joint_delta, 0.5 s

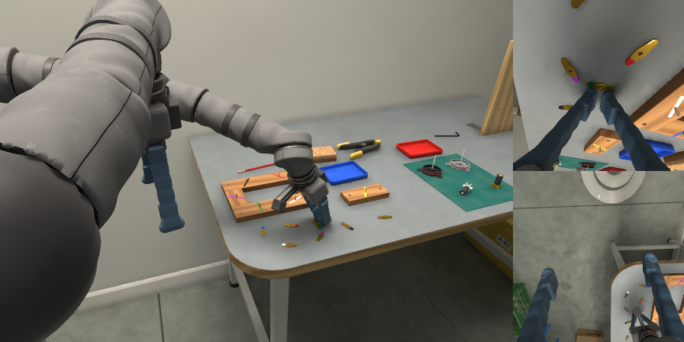R joints 103 38 -84 121 -114 119 -146, 400 -115 284, 0 0 -100, -19 98 0, 124. L joints 81 -2 -112 34 -117 66 -139, 774 72 16, 40 10 -91, -25 97 0, 6. Camera 436 -597 607, 20 83 -52, 97 -25 -2

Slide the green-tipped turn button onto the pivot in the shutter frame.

L503501500513512528501497
